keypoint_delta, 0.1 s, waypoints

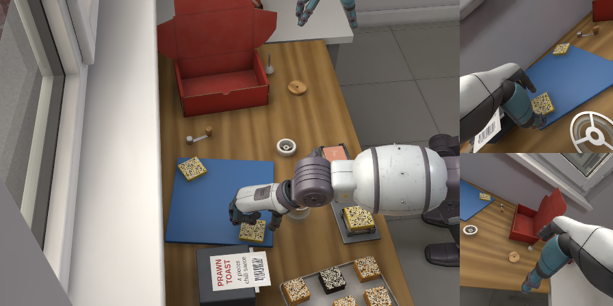R 261 932 1244, 0 100 0, -99 0 14, 119, tips 21 -14 152, 30 130 154, 6 130 155. L 47 1125 710, -3 100 1, 99 3 -15, 43, tips 21 -14 153, 21 -102 155, 9 -54 93. Base. Camera 1182, -1 77 64, 100 1 0

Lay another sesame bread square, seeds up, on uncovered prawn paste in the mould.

R500500500 L500513500505500500496499501t500500500i500500500m500500500 B500500500
